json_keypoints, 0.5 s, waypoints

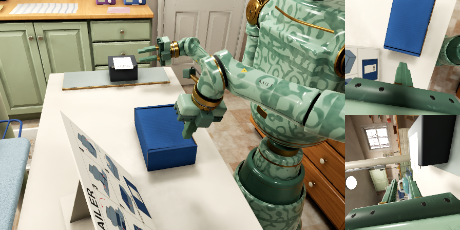R 497 -389 141, 99 -6 -14, -14 -11 -98, 30. L 503 155 154, 16 -26 -95, -98 3 -17, 0. Base. Camera 744 678 606, -29 -77 -57, -95 31 6
{"right": {"points": [378.2, -381.8, 157.1, 500.4, -386.6, 165.3, 493.3, -392.0, 116.3]}, "left": {"points": [484.1, 185.2, 268.7, 493.1, 154.8, 152.5, 512.8, 154.2, 155.9]}, "base": [0.0, 0.0, 0.000]}

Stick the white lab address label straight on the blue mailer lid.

{"right": {"points": [408.6, -385.5, 89.8, 528.4, -393.6, 112.9, 528.2, -394.2, 66.2]}, "left": {"points": [484.1, 185.1, 268.9, 493.1, 154.8, 152.7, 512.8, 154.1, 156.1]}, "base": [0.0, -0.1, 0.000]}
